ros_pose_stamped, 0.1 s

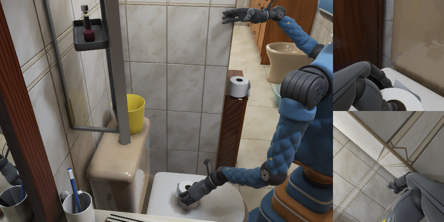R 577 -24 1229, -9 99 -6, 99 9 -4, 96, tips 17 -13 122, 29 106 124, 6 107 125, -18 107 121. L 391 416 518, 63 13 -77, 21 -98 0, 20, tips 16 -27 123, 25 -63 124, 6 -65 124, -14 -63 120. Camera -305 1072 1629, 65 -51 -56, -62 -79 0
right_pose: {position: {x: 0.5771, y: -0.0236, z: 1.2294}, orientation: {x: -0.502, y: -0.528, z: -0.450, w: 0.517}}
right_gripper: {position: 0.0960}
right_thumb: {thumb_x: 0.0168, thumb_y: -0.0127, thumb_z: 0.1219}
right_index: {index_x: 0.0291, index_y: 0.1059, index_z: 0.1235}
right_middle: {middle_x: 0.0056, middle_y: 0.1070, middle_z: 0.1246}
right_ring: {ring_x: -0.0180, ring_y: 0.1068, ring_z: 0.1211}
left_pose: {position: {x: 0.3907, y: 0.4164, z: 0.5185}, orientation: {x: -0.936, y: -0.098, z: -0.338, w: 0.033}}
left_gripper: {position: 0.0201}
left_thumb: {thumb_x: 0.0159, thumb_y: -0.0274, thumb_z: 0.1228}
left_index: {index_x: 0.0250, index_y: -0.0632, index_z: 0.1237}
left_middle: {middle_x: 0.0056, middle_y: -0.0648, middle_z: 0.1238}
left_ring: {ring_x: -0.0140, ring_y: -0.0629, ring_z: 0.1201}

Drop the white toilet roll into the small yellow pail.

right_pose: {position: {x: 0.5772, y: -0.0236, z: 1.2294}, orientation: {x: -0.502, y: -0.528, z: -0.450, w: 0.516}}
left_pose: {position: {x: 0.4241, y: 0.4289, z: 0.5181}, orientation: {x: -0.934, y: -0.097, z: -0.341, w: 0.035}}
left_gripper: {position: 0.0053}
left_thumb: {thumb_x: 0.0207, thumb_y: -0.0585, thumb_z: 0.1105}
left_index: {index_x: 0.0240, index_y: -0.0475, index_z: 0.1178}
left_middle: {middle_x: 0.0056, middle_y: -0.0559, middle_z: 0.1196}
left_ring: {ring_x: -0.0139, ring_y: -0.0591, ring_z: 0.1190}
